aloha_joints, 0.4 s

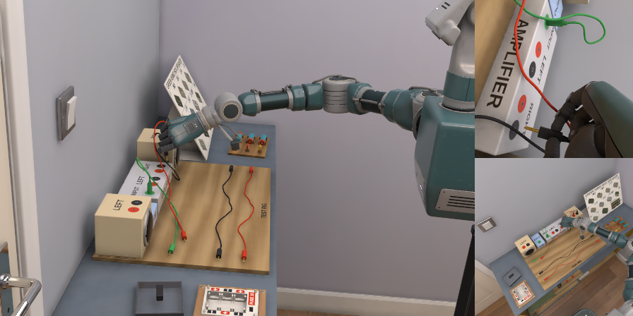R joints 78 53 -85 74 84 -22 -64, 757 -292 112, 72 -30 -62, 40 92 2, 1, tips 17 34 106, 19 56 108, 7 45 62, -10 43 56, -22 42 50. Torso joints 651. Base. Camera 379 1306 776, 9 -92 -38, -99 -13 6
[1.356, 0.924, -1.484, 1.288, 1.467, -0.387, -1.113, 0.01, 0.017, 0.034, 0.106, 0.019, 0.056, 0.108, 0.007, 0.045, 0.062, -0.010, 0.043, 0.056, -0.022, 0.042, 0.050, 0.651, 0.000, 0.000, 0.000]

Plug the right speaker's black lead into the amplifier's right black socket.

[1.320, 0.875, -1.447, 1.186, 1.581, -0.355, -1.341, 0.00, 0.018, 0.039, 0.104, 0.020, 0.051, 0.105, 0.007, 0.045, 0.062, -0.011, 0.042, 0.056, -0.022, 0.042, 0.050, 0.651, 0.000, 0.000, 0.000]
